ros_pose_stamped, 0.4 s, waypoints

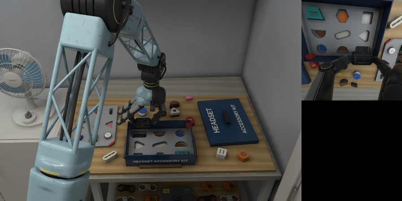R 586 -324 115, 1 4 -100, 22 98 4, 59, tips 0 -11 175, 30 126 155, 0 72 177, -30 127 155. Base. Camera -302 -151 943, 77 -15 -63, -22 -98 -3
pose: {position: {x: 0.5864, y: -0.3243, z: 0.1145}, orientation: {x: 0.108, y: 0.994, z: 0.022, w: 0.001}}
gripper: {position: 0.0594}
thumb: {thumb_x: 0.0000, thumb_y: -0.0106, thumb_z: 0.1754}
index: {index_x: 0.0303, index_y: 0.1263, index_z: 0.1554}
middle: {middle_x: 0.0000, middle_y: 0.0721, middle_z: 0.1771}
ring: {ring_x: -0.0303, ring_y: 0.1267, ring_z: 0.1551}
base: {forward: 0.0000, left: 0.0000, turn_left: 0.000}

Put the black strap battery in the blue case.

pose: {position: {x: 0.5865, y: -0.3239, z: 0.1025}, orientation: {x: 0.109, y: 0.993, z: 0.035, w: 0.004}}
gripper: {position: 0.0446}
thumb: {thumb_x: 0.0000, thumb_y: -0.0044, thumb_z: 0.1730}
index: {index_x: 0.0303, index_y: 0.1259, index_z: 0.1558}
middle: {middle_x: 0.0000, middle_y: 0.0607, middle_z: 0.1783}
ring: {ring_x: -0.0303, ring_y: 0.1276, ring_z: 0.1542}
base: {forward: 0.0001, left: 0.0000, turn_left: 0.000}
